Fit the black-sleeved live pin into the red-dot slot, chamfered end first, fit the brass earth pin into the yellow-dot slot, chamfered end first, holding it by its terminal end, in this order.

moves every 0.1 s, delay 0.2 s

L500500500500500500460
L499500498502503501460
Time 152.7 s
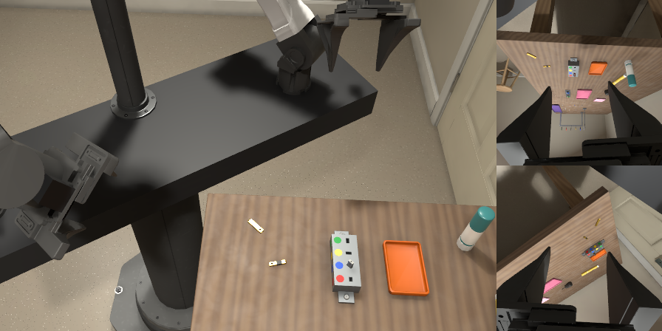C552 R452631342560579509545457578075 L541632403502582443599505511075

L497501494506508501460
L494502488510515501477
L492502482513521501500
L490504477516525500500
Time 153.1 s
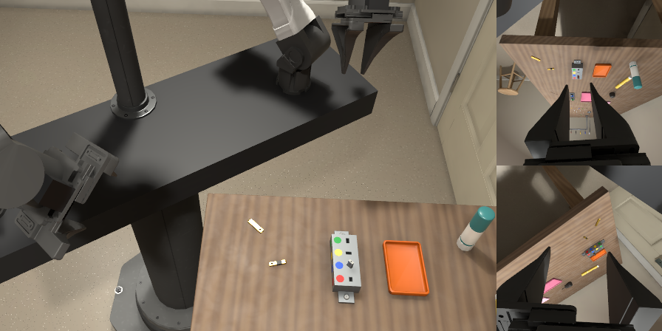C552 R452631342560579509545457578075 L540633401495586449600506500022

L488506476517526499500
L486509474518526497500
L485510472518526495500
L483510468517527492500
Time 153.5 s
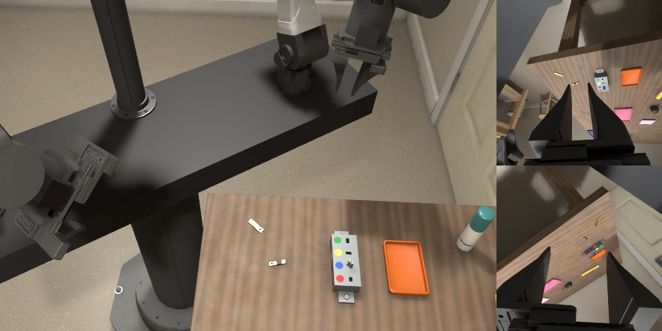C552 R452631342560579509545457578075 L535635391481594473594509468022

L481511465516527490500
L480513461516526488500
L478515457515526486500
L476519454513526484500
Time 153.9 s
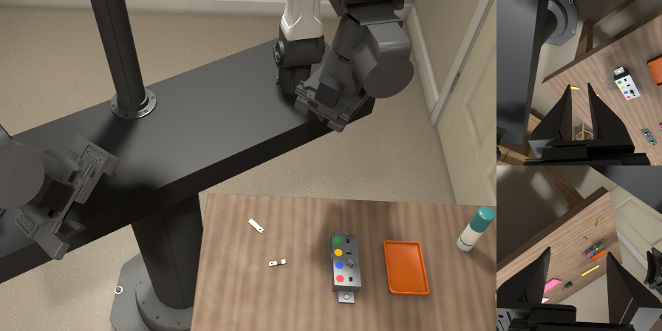C552 R452631342560579509545457578075 L528640378488599499579509439022

L475523456511525483500
L475525457510523482500
L477527459508522481500
L478529460507522480500
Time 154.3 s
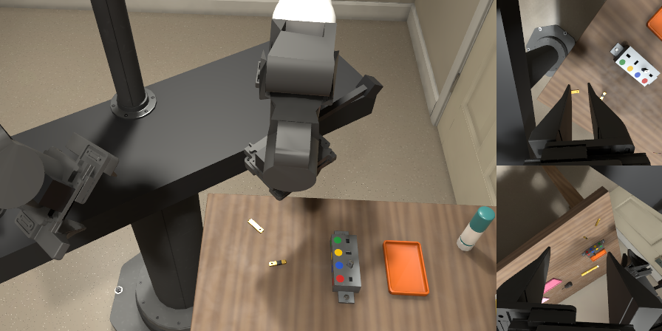C552 R452631342560579509545457578075 L518649357516598514555503416022

L480530464507522479500
L483531469507521478500
L486531477507520478500
L490525487507516481500
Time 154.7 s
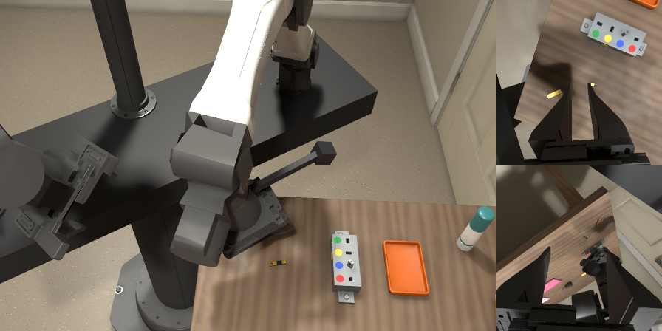C552 R452631342560579509545457578075 L511659344542590512532497405022

L494517493506511486500
L497510497504507492500
L499506498503504495500
hold
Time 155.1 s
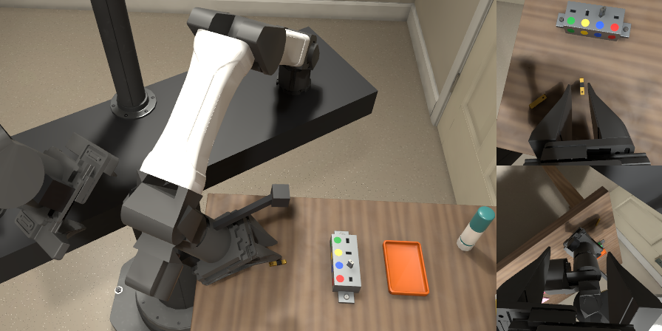C552 R452631342560579509545457578075 L509666341560580509517498402022

L500504500502502498500
hold
hold
L499510501
L498516501501502498500
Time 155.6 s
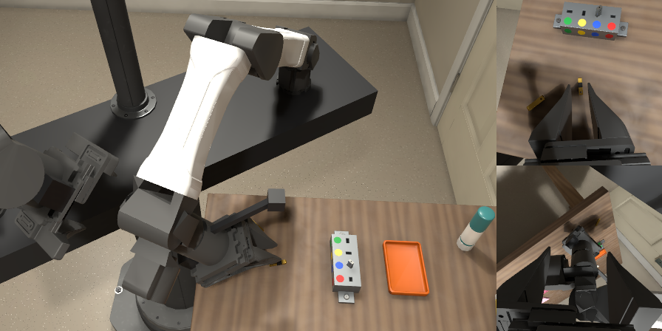C552 R452631342560579509545457578075 L509666340561579509516498401022

L497519501500502498500
L498518501500501498500
L498516501
L499515502
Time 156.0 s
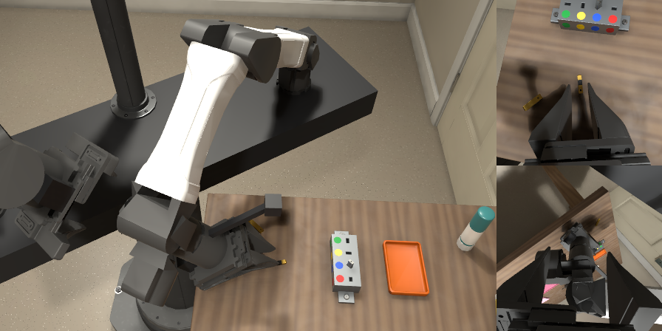C552 R452631342560579509545457578075 L508670340561579508515498401022

L499512501
hold
hold
L500507500
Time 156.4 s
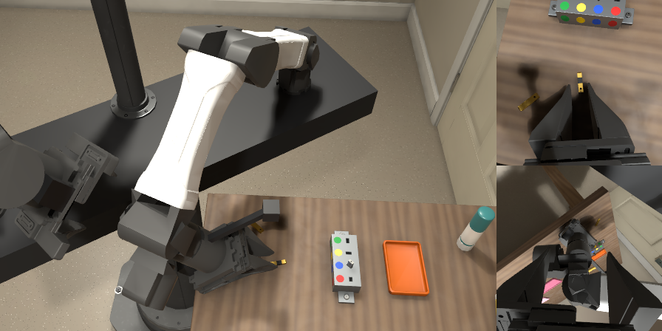C552 R452631342560579509545457578075 L508673340562578508515498401022

hold
hold
L500508501
L501511501500500499495
L501511502501500499500
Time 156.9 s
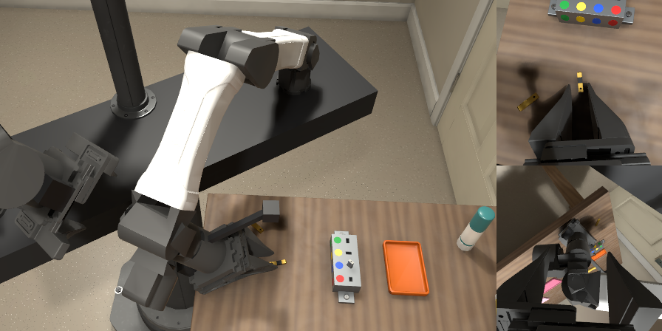C552 R452631342560579509545457578075 L508673340562578508515498401022

L500511502501500500500
L500511502501500500495
hold
L501511501501500500496
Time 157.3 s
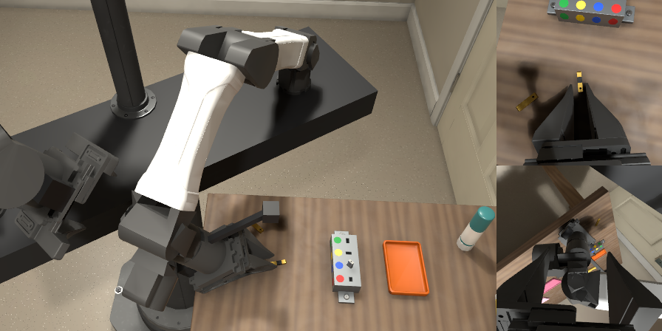C552 R452631342560579509545457578075 L508674340561578508515498401013

hold
L499511501500500500497
hold
hold
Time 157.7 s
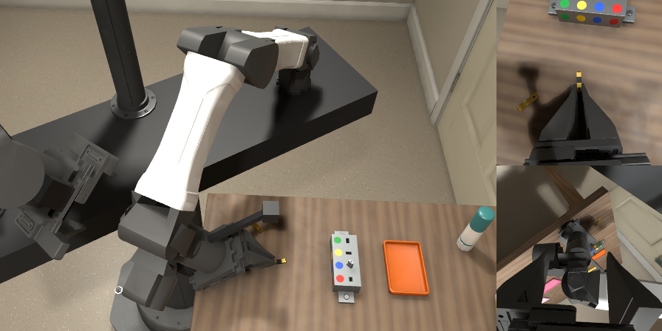C552 R452631342560579509545457578075 L508674340562578508515498401005

hold
hold
L500511501501500500504
hold
L499511501
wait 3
L502498499493494500490
L504486498484488499500
L504477496474480499500
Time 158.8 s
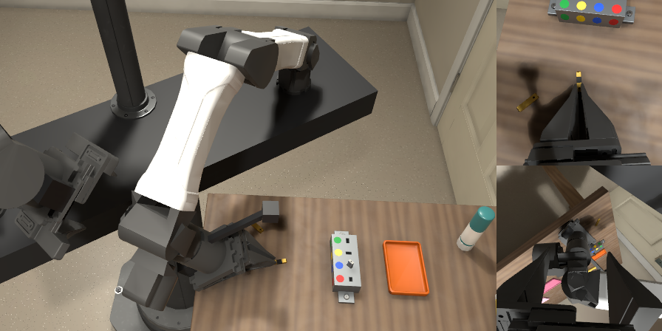C552 R452631342560579509545457578075 L508673341562578508518496402005

L506469495467474500500
L510467492463471500500
L513470492463470500500
L516475492465470500500
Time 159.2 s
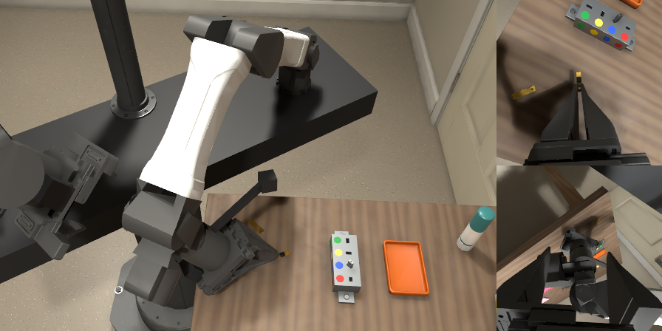C552 R452631342560579509545457578075 L510666340562578499546462420005

L517479494465469501500
L519481494466468501500
L519483493466468501500
L521484492466468500500
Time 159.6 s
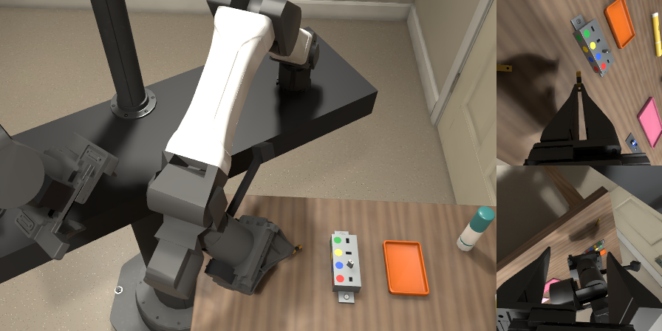C552 R452631342560579509545457578075 L517658338565575491572435476005

L522485492466468500500
L522487491466468500500
L522489491466468499500
L522491491466468499500
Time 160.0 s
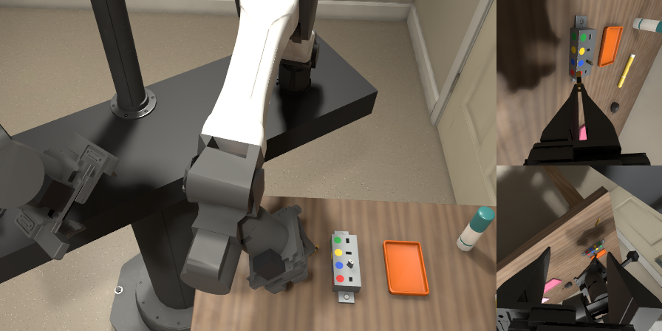C552 R452631342560579509545457578075 L524656335569571488571436528005

L522493491466468498500
L521496491466469498500
L519498492465469497500
L516501493465470496500
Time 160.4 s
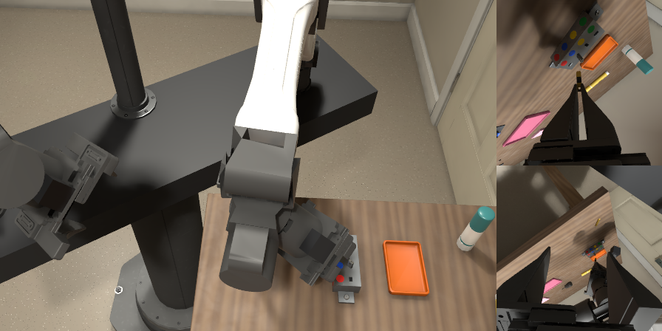C552 R452631342560579509545457578075 L531655332575565490546458578005

L513504494466473496500
L507508496474481496500
L502511499484489497500
L502506499491494497500
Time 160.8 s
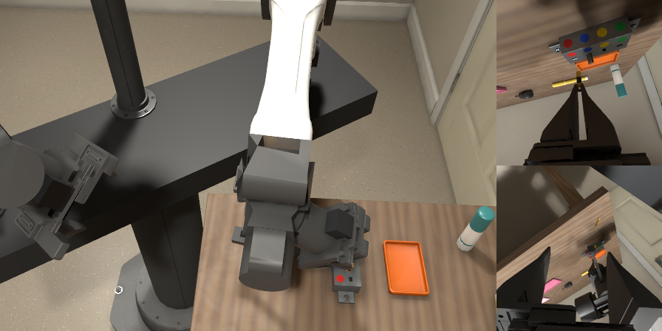C552 R452631342560579509545457578075 L535659331581558493514493599005

L501503499
L500502499498499499500
hold
hold
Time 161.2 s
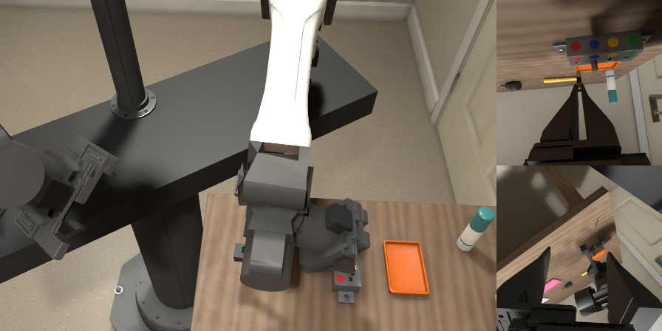C552 R452631342560579509545457578075 L536660331583556493508500600005

L501503500497499500500
L504503500495498500500
L503507501497498500500
L502507500499499500500
L502505499
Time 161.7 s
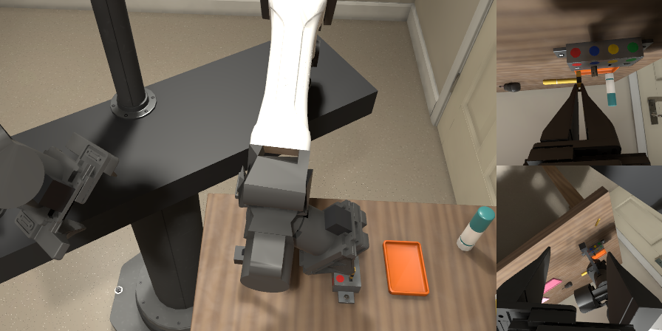C552 R452631342560579509545457578075 L536663331583556494507502600005

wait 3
L501506501
L501507501
L501508501
L501509501
L502510501
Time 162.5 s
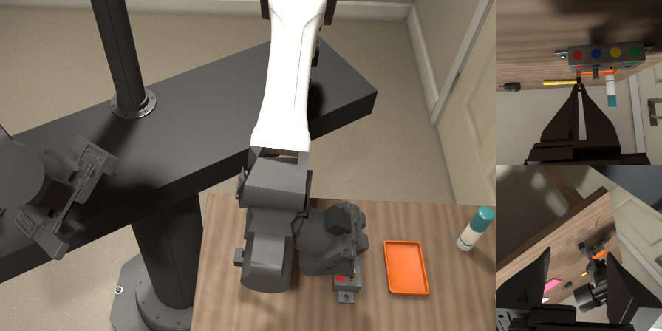C552 R452631342560579509545457578075 L536663331583556493507503600005

L502510501
hold
L501509500
hold
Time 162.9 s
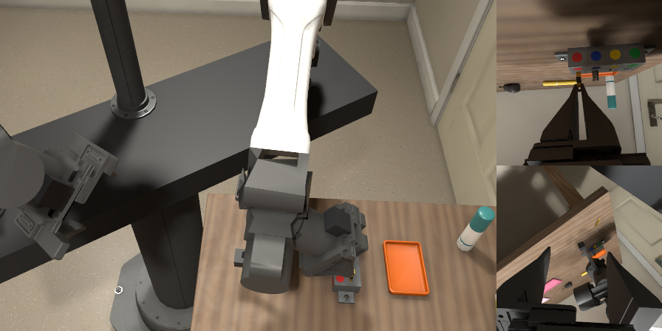C552 R452631342560579509545457578075 L536664331583556493507503600005

hold
L501510500501500499500
L502512501
L502515501501499500500
L500516501
L499518502502500501500
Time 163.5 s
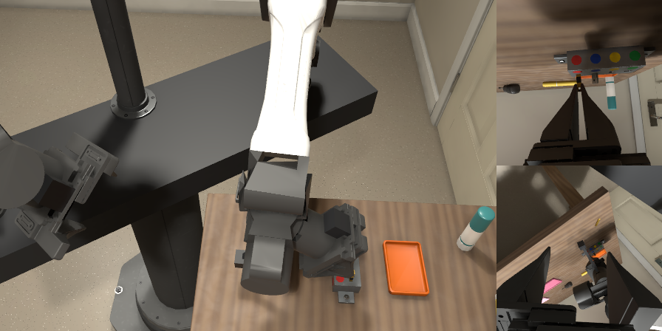C552 R452631342560579509545457578075 L537665331583556493507502600005

L499518503502499502500
L497521505503499503500
L495525506504499505500
L496526507
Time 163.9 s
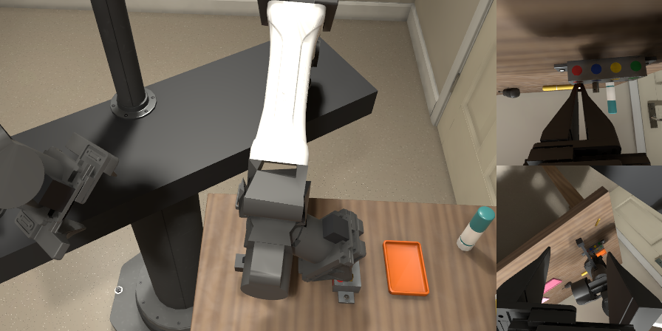C552 R452631342560579509545457578075 L536668331583556493507502600005

hold
hold
L498513502502499502500
L500503499500500500510
L501501498
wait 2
L499500497
L499491497499500501500
L498482498498500502507
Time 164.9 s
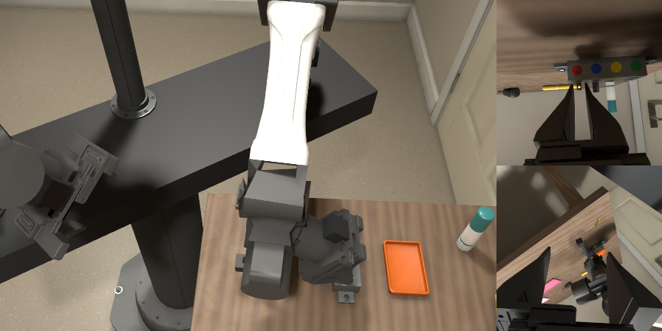C552 R452631342560579509545457578075 L536667331583555493507502600015

L497480501498501506500
L494479504498504511500
L481479513499510515500
L470482523502516517500
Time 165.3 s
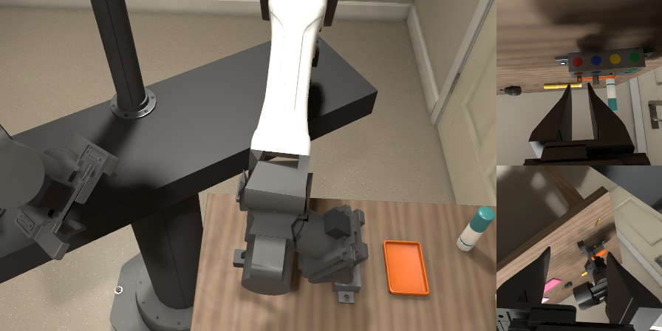C552 R452631342560579509545457578075 L535663331579561491509503600022

L463489531504521517500
L456498534506525516500
L453506534507527515500
L454511531508528514500
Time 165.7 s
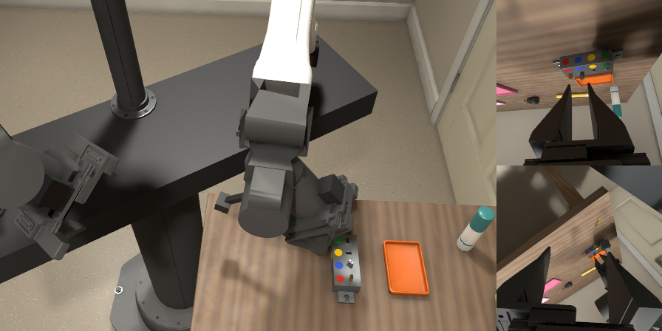C552 R452631342560579509545457578075 L522659342560577477533502594022

L458518528509528513500
L464524524510526512500
L478526517510519510500
L491524510508511507500
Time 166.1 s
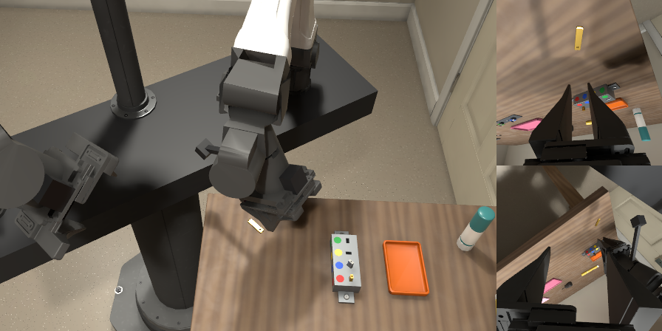C552 R452631342560579509545457578075 L506667353536589472564498577022

L497519504505506504500
L501515504
L502509504503501500500
hold
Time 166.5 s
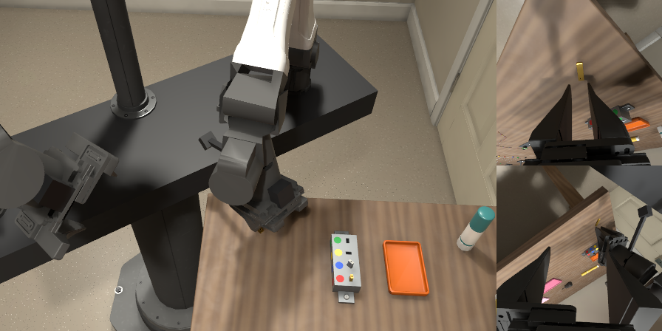C552 R452631342560579509545457578075 L504672355527593474572498570022

hold
hold
L502507501
L503509501
L503510501
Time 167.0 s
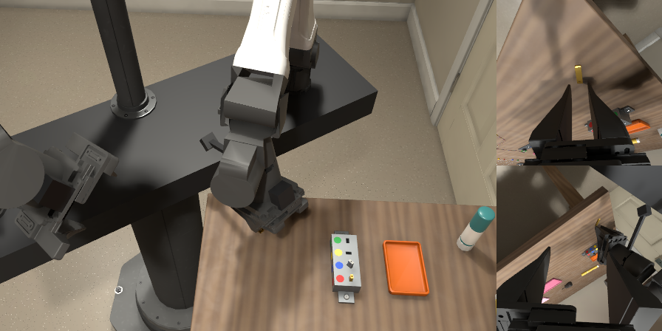C552 R452631342560579509545457578075 L504673355527593475572498569022

L502509501
L502509502501500500500
L502510503501500500495
hold
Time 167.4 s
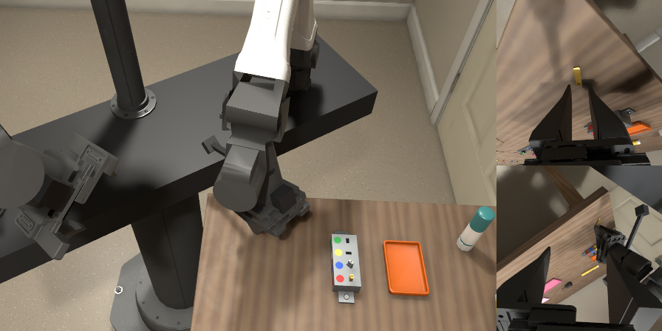C552 R452631342560579509545457578075 L504675355528593475572497569022

L501508503502500500500
hold
L501506503502500500495
hold
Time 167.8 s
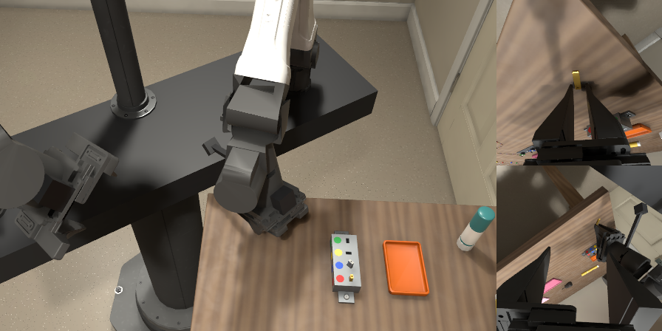C552 R452631342560579509545457578075 L504676355528593475572497569017

L502507503502500500496
hold
L502507503502500500497
hold
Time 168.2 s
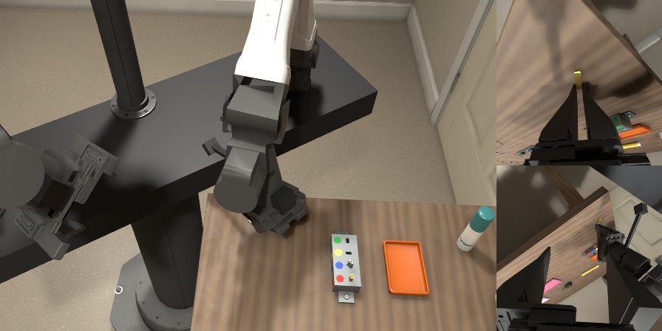C552 R452631342560579509545457578075 L505676355528593475572497569008

hold
hold
L500500501500507500500
L500494499499514501500
L500493498499524501500
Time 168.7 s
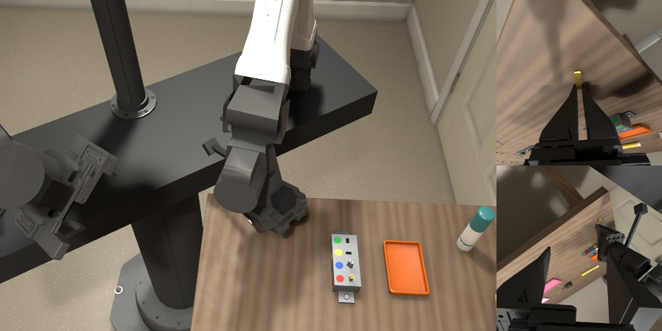C552 R452631342560579509545457578075 L504676355527593474574497567007

L499493497499530501500
L499494496499534501500
L499494496499535501500
L499496497499535501500
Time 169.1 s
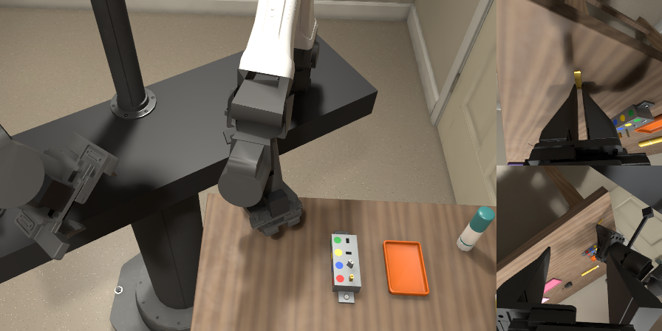C552 R452631342560579509545457578075 L504675355516593468593496535007

L499496498499534501500
L499495496499535501500
L499495495499535501500
L499498498500535501500
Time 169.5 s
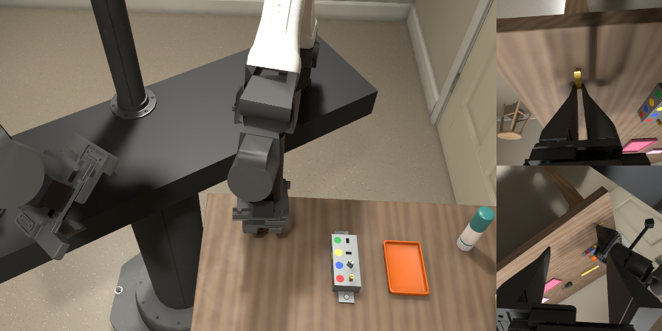C552 R452631342560579509545457578075 L504674355499594466599497488007

L499501501502535500500
L499502502503536500500
L500502501503536500500
L500503499502535501500
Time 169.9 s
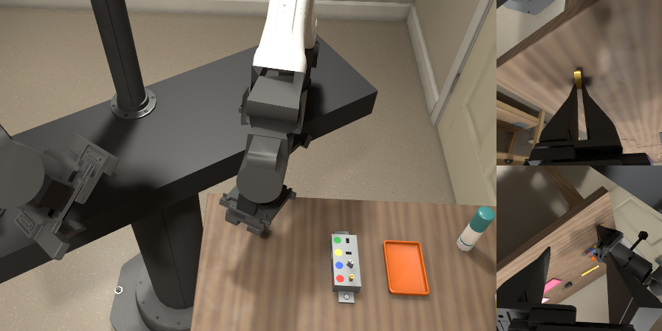C552 R452631342560579509545457578075 L504674356484595472582497443007

L500503499502535501500
L500502500502536501500
L500501500502535501500
L499502501503535501500
